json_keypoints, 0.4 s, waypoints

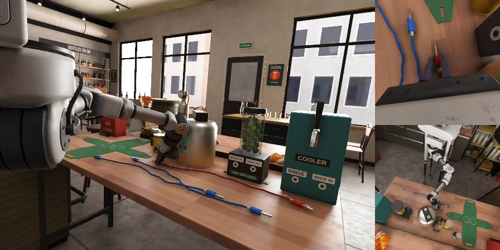R 773 370 19, -1 54 -84, 98 17 10, 16. Camera 202 -344 327, 71 69 -15, 70 -71 6
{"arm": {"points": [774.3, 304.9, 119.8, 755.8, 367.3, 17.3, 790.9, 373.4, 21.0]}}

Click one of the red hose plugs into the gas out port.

{"arm": {"points": [715.4, 302.8, 151.2, 728.3, 372.4, 53.9, 747.5, 366.7, 54.3]}}
